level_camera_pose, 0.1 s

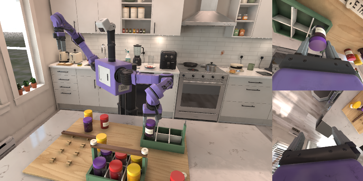R -567 162 1273, 0 100 0, 64 0 -77, 94. L 91 491 772, -1 97 26, -100 0 -4, 55. Base. Camera 1564, 1 36 93, 100 -2 0
R358540568500600500564500423094 L523623443499597526400500496055 B500500500

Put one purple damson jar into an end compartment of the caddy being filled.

L523623443499597526400500496045
